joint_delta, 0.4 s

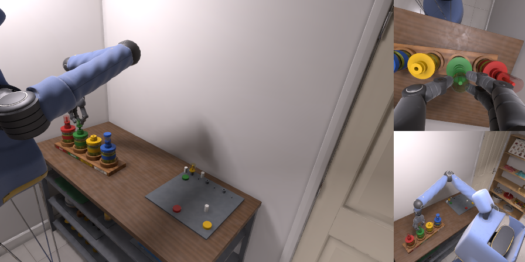R joints 107 1 -107 102 -69 12 103, 626 214 246, 0 3 -100, 2 100 3, 26, tips 0 -25 176, 15 23 178, -15 23 178. Torso joints 800. Base. Camera -346 -1066 951, 82 38 -44, 46 -88 10

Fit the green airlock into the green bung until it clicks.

R486498492496505486497485t500529487i500476491m500477491 B500500500
